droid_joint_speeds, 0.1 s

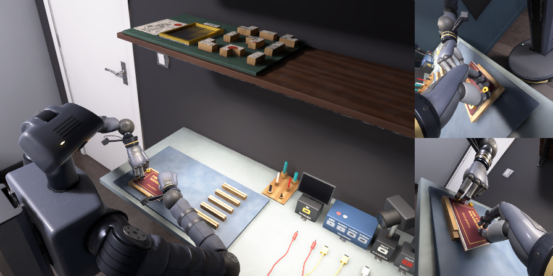R joints 50 25 -80 111 13 -33 43, 461 131 54, 29 47 -84, 43 72 55, 3, tips 15 38 124, 23 56 126, 6 56 125, -10 40 66, -22 39 59. L joints 79 69 -92 107 119 -66 -75, 418 253 55, 1 0 -100, 21 98 0, 11, tips 16 -34 124, 23 -59 125, 6 -61 124, -10 -43 56, -22 -42 51. Torso joints 658. Base. Camera -145 -678 1002, 60 56 -57, 69 -72 3

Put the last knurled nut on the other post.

[0.00, 0.01, 0.00, 0.00, 0.00, 0.01, 0.00, 0.86, 0.000, 0.000, 0.000, 0.000, 0.000, 0.000, 0.000, 0.000, 0.000, 0.000, 0.000, 0.000, 0.000, 0.000, 0.000, 0.14, -0.64, -0.08, -0.52, 0.03, -1.17, -1.41, 1.00, 0.000, 0.000, 0.000, 0.000, 0.000, 0.000, 0.000, 0.000, 0.000, 0.000, 0.000, 0.000, 0.000, 0.000, 0.000, 0.000, 0.000, 0.000, 0.00]
